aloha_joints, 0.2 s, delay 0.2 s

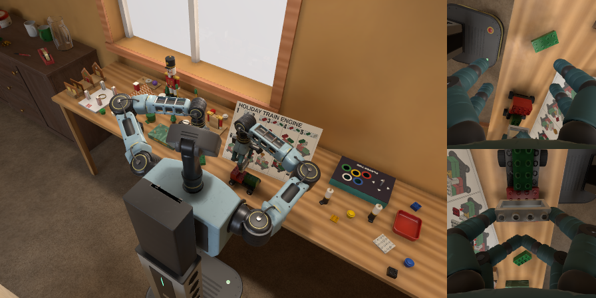R joints 92 16 -79 99 -86 101 84, 407 5 144, 0 0 -100, -100 1 0, 56, tips 18 -34 130, 19 38 131, -19 5 124, -19 -5 124. L joints 125 62 -106 129 -68 92 81, 353 199 171, 0 1 -100, 96 27 0, 78, tips 18 47 131, 19 -48 131, -19 -47 131, -19 47 131. Torso joints 562. Base. Camera -404 -390 1163, 59 36 -73, 54 -84 3
[2.189, 1.076, -1.853, 2.257, -1.189, 1.605, 1.420, 0.70, 0.018, 0.047, 0.131, 0.019, -0.048, 0.131, -0.019, -0.047, 0.131, -0.019, 0.047, 0.131, 1.604, 0.282, -1.379, 1.720, -1.508, 1.765, 1.458, 0.50, 0.018, -0.034, 0.130, 0.019, 0.038, 0.131, -0.019, 0.005, 0.124, -0.019, -0.005, 0.124, 0.562, 0.000, 0.000, 0.000]

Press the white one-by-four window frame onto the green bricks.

[2.188, 1.079, -1.853, 2.257, -1.190, 1.605, 1.418, 0.70, 0.018, 0.047, 0.131, 0.019, -0.047, 0.131, -0.019, -0.047, 0.131, -0.019, 0.047, 0.131, 1.605, 0.279, -1.379, 1.717, -1.508, 1.766, 1.458, 0.37, 0.018, 0.003, 0.116, 0.019, -0.018, 0.104, -0.019, -0.015, 0.110, -0.019, 0.015, 0.110, 0.562, -0.002, -0.016, -0.006]
